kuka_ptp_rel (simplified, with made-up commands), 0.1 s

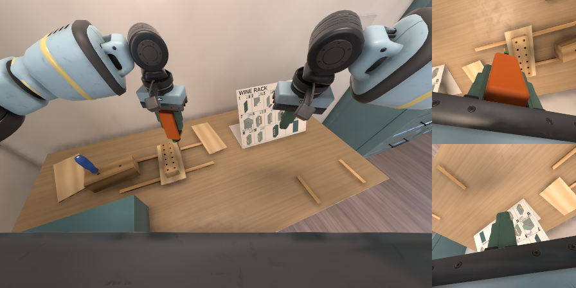R joints 118 45 -84 113 92 -97 78, 465 -196 337, 17 -3 -99, 17 99 0, 0. L joints 115 32 -85 98 96 -98 59, 489 137 312, 1 0 -100, 13 99 0, 42. Torso joints 464. Base. Head 0 50. Camera 154 0 617, 64 0 -77, 0 -100 0

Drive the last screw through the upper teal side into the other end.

R: PTP_REL {A1 0.03, A2 0.04, A3 0.02, A4 0.05, A5 0.02, A6 -0.01, A7 0.01}
L: PTP_REL {A1 -0.38, A2 0.08, A3 -0.69, A4 -3.74, A5 -0.83, A6 0.65, A7 -2.05}
L: GRIP(31.8)
